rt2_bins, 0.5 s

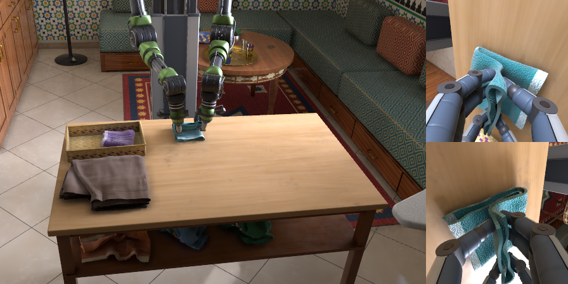R 482 -47 51, -53 16 -83, -84 5 54, 2, tips 0 -10 146, 12 10 149, -12 9 149. L 481 38 55, -53 -15 -83, 84 4 -54, 1, tips 0 9 146, 12 -10 148, -12 -9 148. Base. Camera 2204 -292 1036, -83 19 -52, 19 98 5

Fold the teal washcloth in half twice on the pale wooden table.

0 137 128 123 128 134 128 255 128 128 128 128 128 128 128 128 128 136 128 124 128 137 128 255 128 128 128 128 128 128 128 128 128 128 128 128
